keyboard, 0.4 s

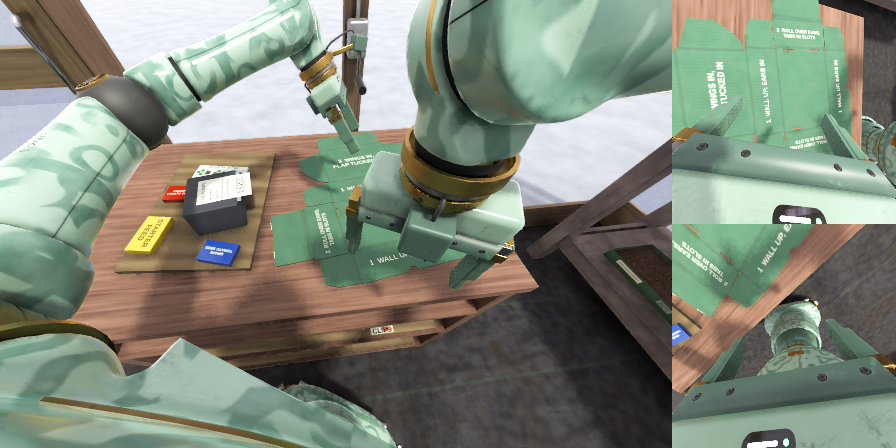R 79 234 127, 0 100 0, 93 0 -37, 110. L 38 273 454, 52 84 -15, -6 -14 -99, 110. Base. Camera 439, 0 80 60, 100 0 0

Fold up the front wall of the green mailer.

L> d58 r16 s19 i7 e12 j4
